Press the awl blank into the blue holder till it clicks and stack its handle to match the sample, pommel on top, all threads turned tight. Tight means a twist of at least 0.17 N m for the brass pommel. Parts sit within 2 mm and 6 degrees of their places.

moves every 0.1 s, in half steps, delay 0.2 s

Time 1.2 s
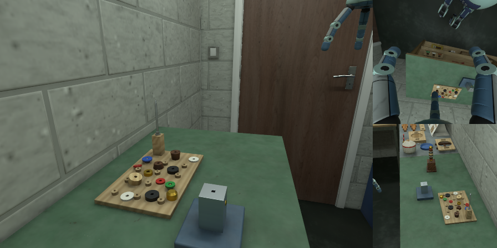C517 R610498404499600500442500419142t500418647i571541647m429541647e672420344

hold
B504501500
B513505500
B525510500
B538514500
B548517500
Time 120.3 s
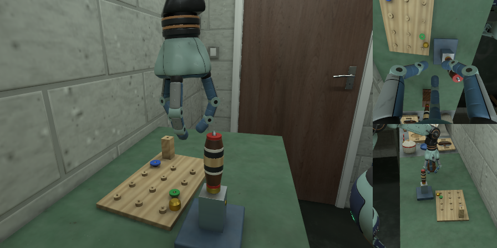C517 R496535345502600501575499433032t500476646i521512646m479512647e572434358

R481578518497464503500
R481582516500466502500
R484584513500470502500
R487578509500476502500
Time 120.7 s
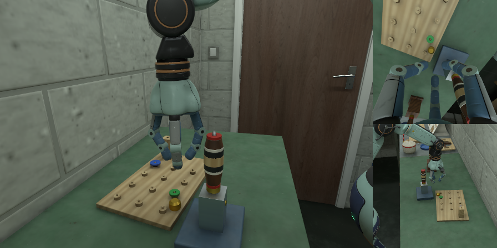C517 R491553349501600500590499456032t500476646i521512646m479512647e562441358

R494562507500486502500
R497546503
R500524502
hold
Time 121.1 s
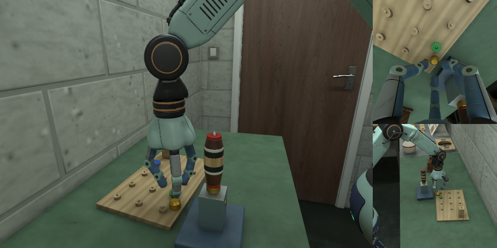C517 R490567351500600500595500468032t500476646i521512646m479512647e555447359

hold
hold
R500514498
R500528498
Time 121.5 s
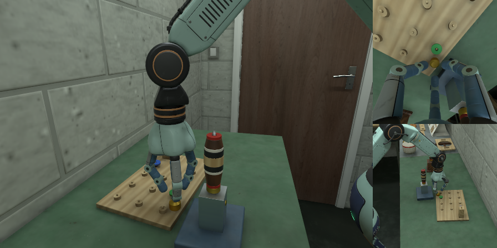C517 R490568351500600500595500467032t500476646i521512646m479512647e555448359

R500532498
R500528500
R500522500
R500514500
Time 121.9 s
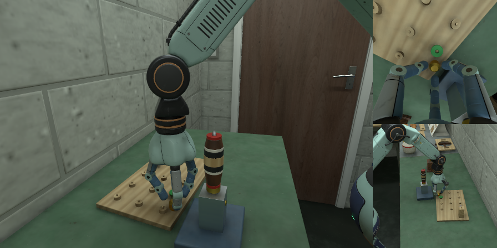C517 R490574350500600500595500467032t500476646i521512646m479512647e552451359

R500506500
hold
hold
Rt500505500i496497500m504498500
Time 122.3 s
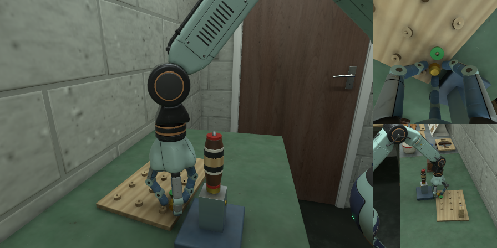C517 R490576351500600500595500467032t500476646i521512646m479512647e551452359

hold
Rm504498500
Rt500505500i496498500m504497500
Rt500505500i496498500m504497500
Rt500499500i498499500m500499500
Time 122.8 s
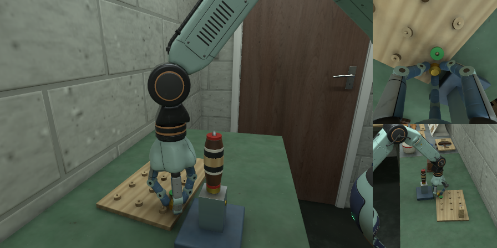C517 R490576351500600500595500467023t500481647i517510647m483510647e551452359

Rt500504498i494496497m506496497
Rt500510495i488493493m512493493
Rt500514493i484491490m517491490
hold
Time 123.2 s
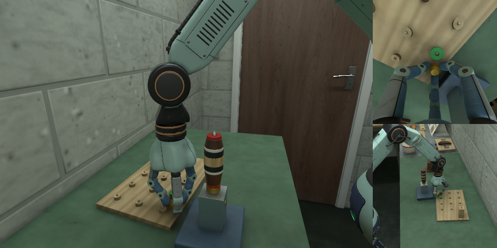C517 R490576350500600500595500467020t500482647i516509646m484509647e551452359

hold
Ri485491492
hold
hold
R500496500
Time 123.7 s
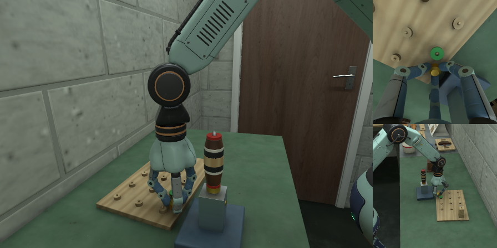C517 R490576351500600500595500467019t500483646i515509646m484509646e551452359

R500490500
R500480500
R500470500
R502454499500498500500
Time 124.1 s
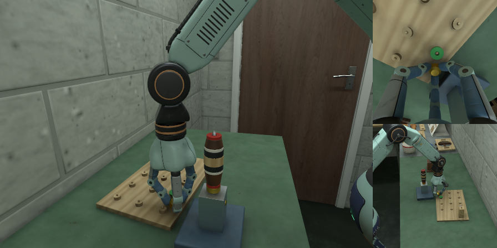C517 R490574351500600500595500467019t500483646i515509646m485509646e552450359

R505438497500496500500
R508424492500492500500
R513412489500486500500
R519406484500482500500
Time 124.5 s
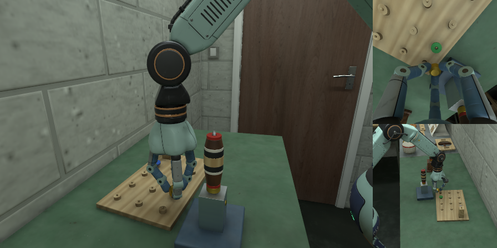C517 R490563350500600500595500469019t500483646i515509646m485509646e559444359

R523406481500480498500
R526406480500478498500
R526408480500478498500
R529412474500478498500
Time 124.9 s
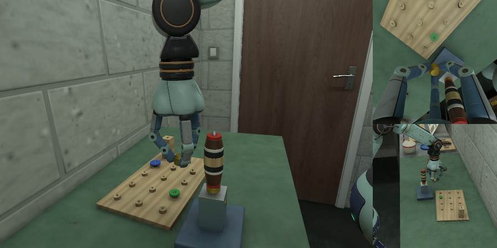C517 R495543346499600500599501483019t500483646i516509646m485509646e571435358

R535418470498478500500
R539436467498480500500
R542456465500484498500
R537480470500490498500
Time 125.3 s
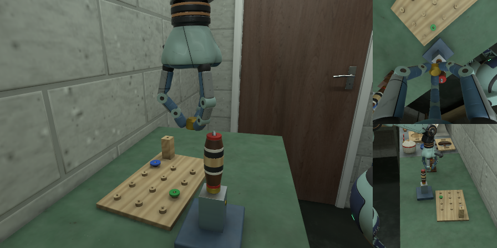C517 R502524340499600500600501500019t500483646i516509646m485509646e583428357

R527494476500494498500
R516498486
R505500495498498500500
hold
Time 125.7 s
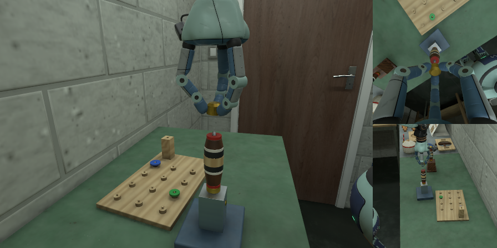C517 R509520334500600501600500507019t500483646i516509646m485509646e588426357

hold
R493520504
R490538508
R492534506
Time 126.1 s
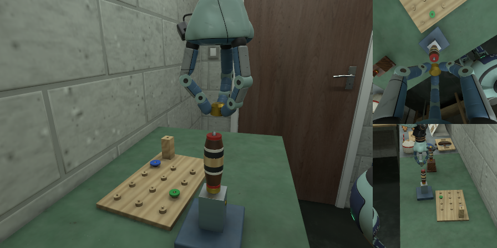C517 R509520334500600500600500508019t500483646i516509646m485509646e587427357

R498520501
R500512500
R500510500
R500506500
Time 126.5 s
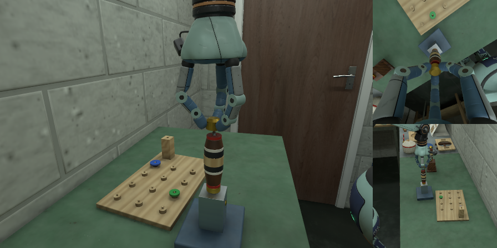C517 R508527335500600500600500507019t500483646i516509646m485509646e584428357

R500504500500508500500
R500504500500546500500
R498502500502588500500
R498504500502608500500
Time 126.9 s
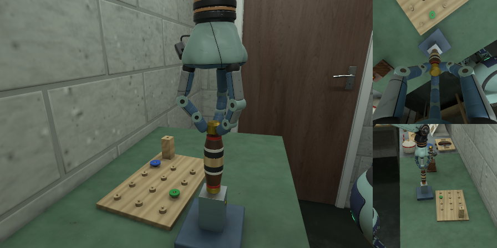C517 R508528335500600500600500501019t500483646i516508646m485510646e584428357

R498504500500612500500t500511495i484492491m514490492
R498502500500612500500
R498504500502612500500
R498504500502612500500
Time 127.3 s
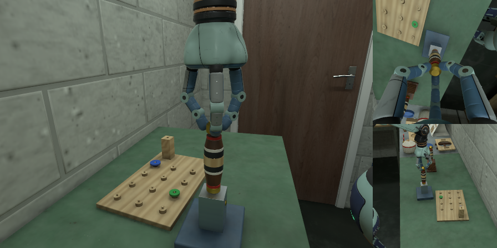C517 R508528335500600500570500429019t500483646i516508646m486510646e584428357

R498502500500612500500
R498504500500612500500
R498504500502612500500
R498502500502612500500
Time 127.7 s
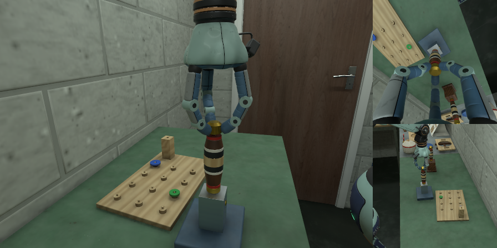C517 R508528335500600500495500400019t500483646i516508646m486509646e584428357

R498504500500612500500
R498504501500614500500
R498502501500610500500
R498504500502610500500
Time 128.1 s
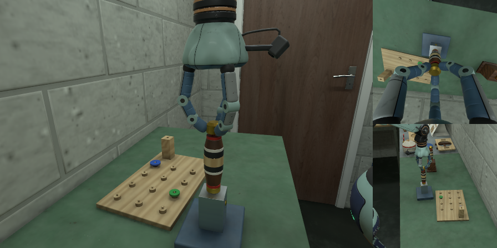C517 R508528335500600500422500438019t500482646i516508646m485509646e584428356

R498504501502612500500
R498502501501612502500
R498504501500612502500
R498504500500612500500t500513494i483494492m513491493
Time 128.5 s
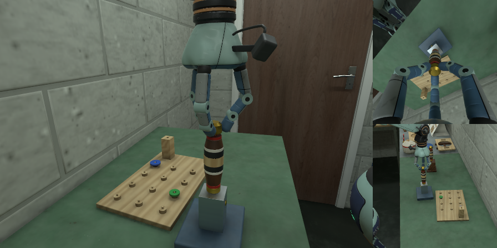C517 R508528335500600500401500516019t500482646i516508646m485509646e584428356

R498504501500612500500
R498504501502612500500
R500504500502610500500
R500504500502612500500i485492492m515492492
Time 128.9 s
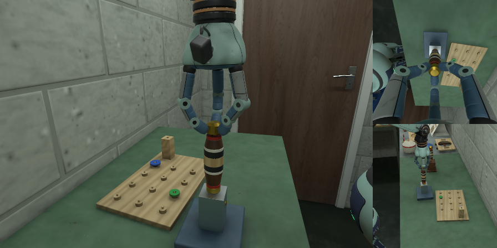C517 R508528335500600500446500584019t500482646i515509645m484508646e584428357

R500504502500612500500
R500504500500612500500
R500504500502612500500
R498504500502612500500
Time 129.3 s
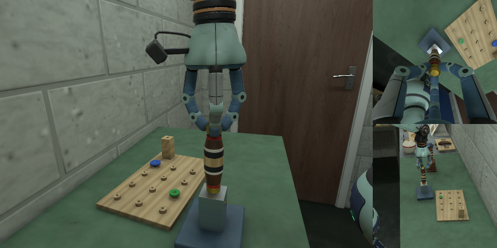C517 R508528335500600499527500596019t500482646i515509645m484508646e584428357

R498504500502604500500t500509496i489494494m511493494
R500504500502568500500t500503499i496498498m504497498
R500504500500530500500t500498500i501500500m499500500
Rt500496500i502501500m497501500
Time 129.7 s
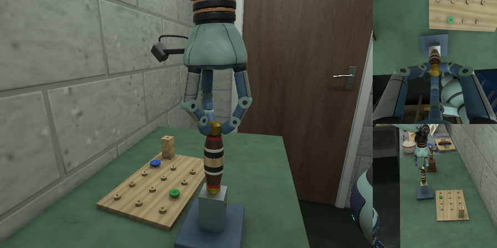C517 R508528335500600500586500550020t500483646i515509646m484509646e584428356

Ri502501500
hold
hold
R500500500500454500500
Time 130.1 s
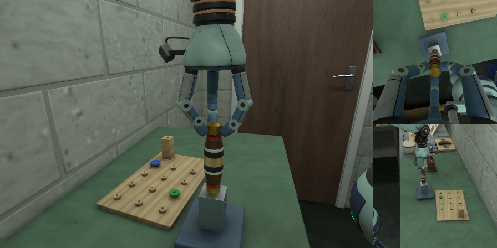C517 R508528335500600500590500544026t500479646i517510646m481510646e584428357

R500502500500408500500t500499500i501501500m500501500
R500502500500392500500
R500502500500388500500t500499501i502501501m499501501
R500502500498388500500
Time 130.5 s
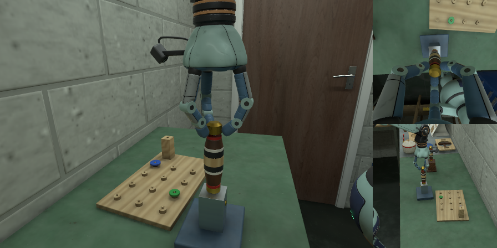C517 R508529335500600500562500578027t500478646i518511646m481510646e584428356

R500502500498390500500
R500504500500390500500
R500504500500390500500
R500502500499390498500
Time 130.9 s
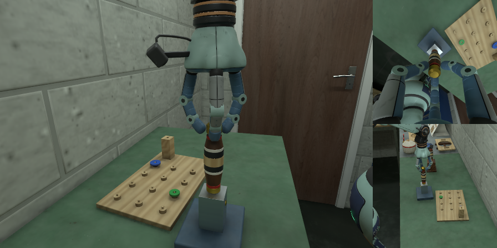C517 R508529335500600500483500599030t500477647i520511647m480511647e584428356

R500502500499392498500
R498502500498390500500
R500502500500390500500
R500502500500390500500
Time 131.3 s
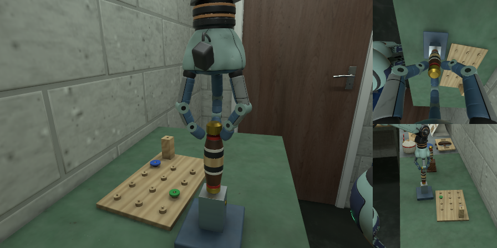C517 R508530335500600500415500553030t500478647i520511647m480511647e583428356

R500500500498390500500
R500500500498390500500
R500500500500390500500
R500500500500390500500
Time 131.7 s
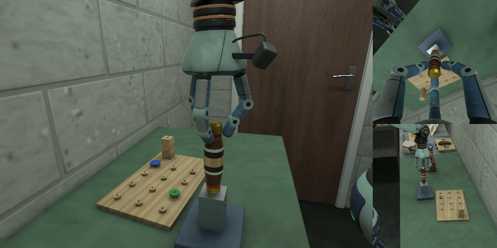C517 R508530335500600500404500473030t500478647i520511647m480511647e583428356

R500500500500390500500
R500500500500390500500
R500500500500390498500
R500500500500390498500
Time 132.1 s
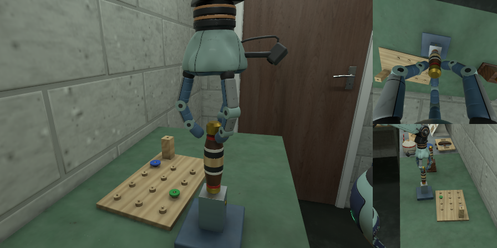C517 R508530335499600500456500410030t500478647i520511647m480511647e583428356

R500500500498390500500
R500500500498392500500
R500500500500390500500
R500500500500388500500
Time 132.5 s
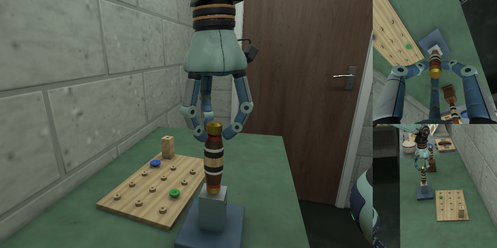C517 R508530335500600500537500407030t500478647i520511647m480511647e583428356

R500500500500390500500t500506500i495497500m505497500
R500500500498392500500
R500500500498398500500t500506500m505497500
R500500500500436500500t500501499i499499499m502499499
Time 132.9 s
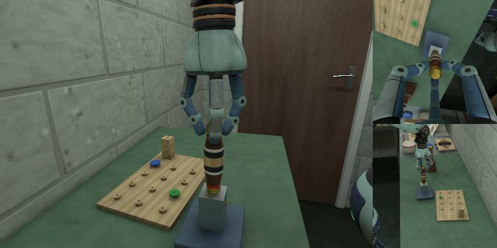C517 R508530335500600500594500465025t500480647i518510647m482510647e583428356

R500500500500486500500t500505497i493495496m509497496
R500500500500542500500t500510495i487492493m515494492
R500500502502588500500t500509496m514494493
R500498500502606500500t500509496i486494493m513493493
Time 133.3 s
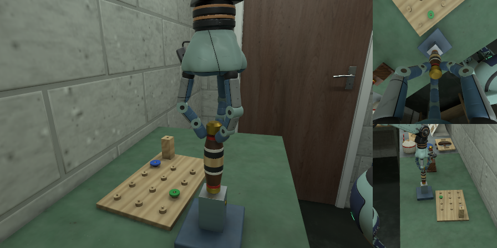C517 R508530335500600500600500496021t500483646i517509647m483509647e583428356

R500498500500608500500t500510495i485493492m515492492
R500498500500610500500t500511495i483492491m516491491
R500498500502610500500t500512495i482492491
R500498500502610500500m516491491
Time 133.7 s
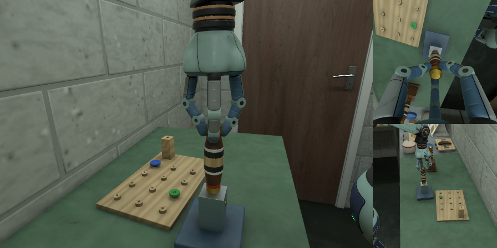C517 R508530335500600500568500426019t500484646i517509646m485509646e583428356

R500496500500612500500
R500496498500612502500
R500498498502608500500
R499498498502610500500
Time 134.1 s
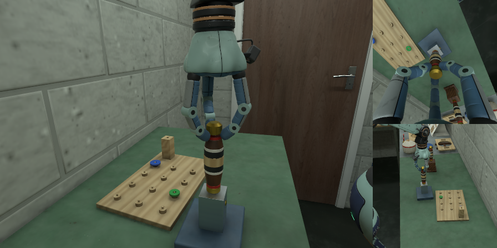C517 R508530336500600500491500400019t500484646i517508647m485508646e583428356

R499498498500610500500
R498496500500610502500i481494490
R498498500500612502500
R498498500502608500500
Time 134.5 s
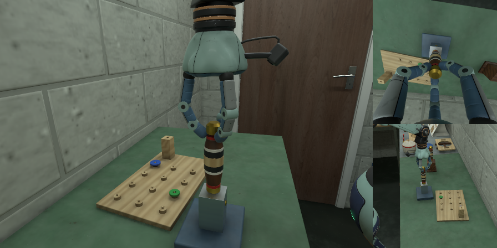C517 R508530335500600500420500440019t500483647i517508646m485508646e583428356

R496496499502610500500
R496498499500610502500
R498498500500610502500t500513493i483493491
R498498501502610500500
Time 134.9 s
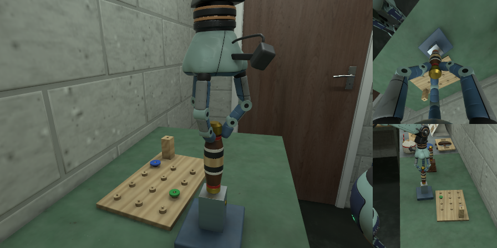C517 R508530335500600500402500519019t500483647i515509646m484508646e583428356

R496496501502610500500
R498496501501610502500
R498496501501610502500
R498496501500608500500
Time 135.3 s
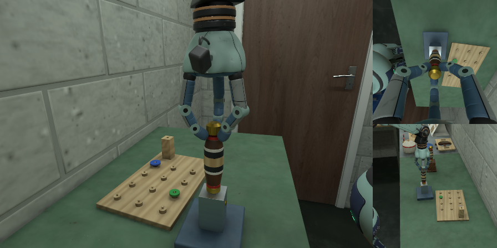C517 R508530335500600500448500585019t500483646i515509646m484507646e583428356

R498498501500610500500
R498498501501610502500i485492492m518493491
R500496502501610502500
R500496502502610500500
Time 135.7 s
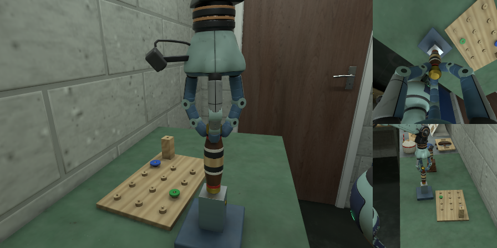C517 R508530335500600500528500596019t500484646i514509646m483508647e583428356

R500496502502602500500t500509496i488494494m514494493
R500498502500566500500t500503499i496498498m505498498
R500498502500528500500t500499500i501501500m499500500
Rt500497500i502502500m497501500
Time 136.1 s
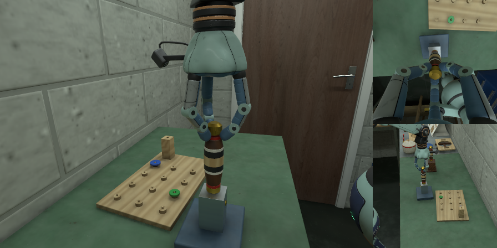C517 R508530335500600500587500550019t500484646i515509646m484509647e583428356

R500498500t500496500i503502500m497501500
hold
Rt500498500i501501500
R500500500500492500500t500499500i501500500m499501500
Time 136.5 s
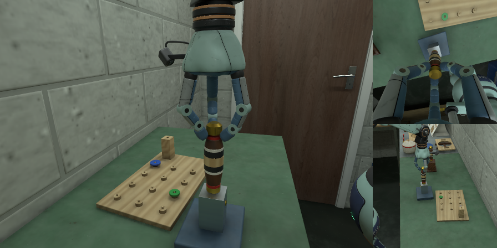C517 R508530335500600500590500544026t500480646i518511646m480510647e583428356

R500500500500454500500t500499500i501500500m500501499
R500500500498412500500t500499500
R500500500498394500500t500499500i501500500
R500500500500392500500t500499500
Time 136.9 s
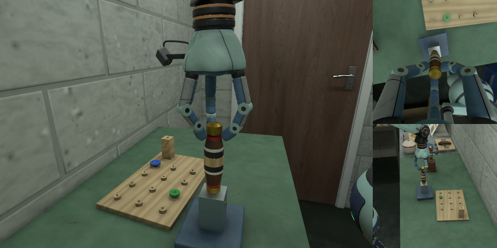C517 R508530335500600500576500564029t500478646i519512646m480511647e583428356

R500500500500390500500
R500500500498388500500
R500500500498388500500
R500500500500390500500
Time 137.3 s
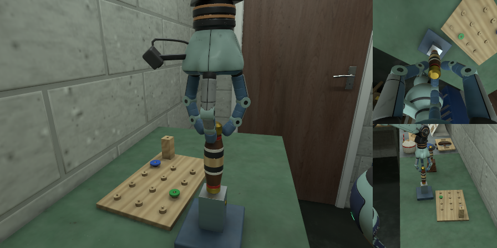C517 R508530335500600500504500600030t500477646i520512647m480511646e583428356

R500500500500390500500
R500500500500390498500
R500500500500390498500
R500500500498390500500
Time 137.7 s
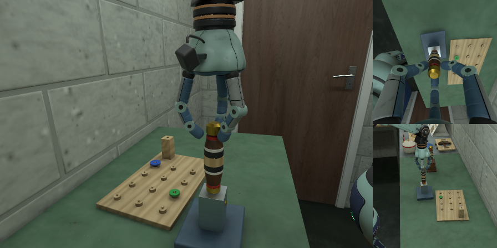C517 R508530335500600500428500570030t500477646i520512647m480511646e583428356

R500500500498390500500
R500500500498390500500
R500500500500390500500
R500500500500390500500
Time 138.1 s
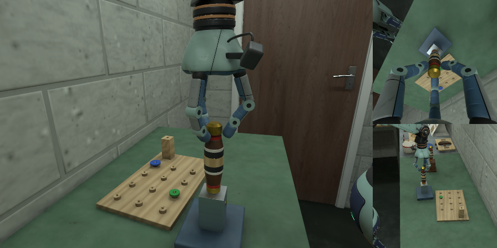C517 R508530335500600500400500493030t500477646i520512647m480511646e583428356

R500500500500390498500
R500500500500390498500
R500500500498392500500
R500500500498390500500
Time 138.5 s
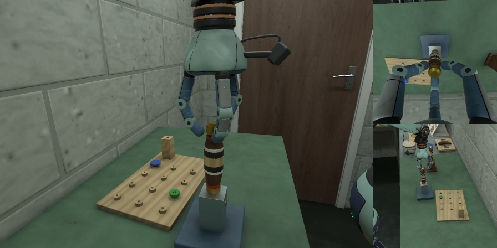C517 R508530335500600500438500422030t500477646i520512647m480511646e583428356

R500500500500390500500
R500500500500390500500
R500500500500392500500
R500500500500390500500
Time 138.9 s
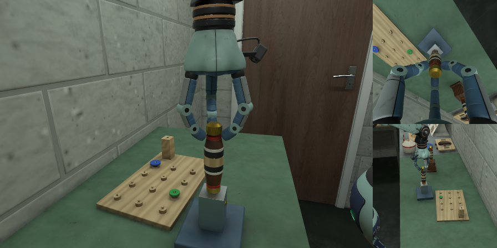C517 R508530335500600500517500401030t500477646i520512647m480511646e583428356

R500500500498390500500
R500500500498390500500t500505500i496497500m504498500
R500500500500390500500
R500500500500398500500t500505500i496497500
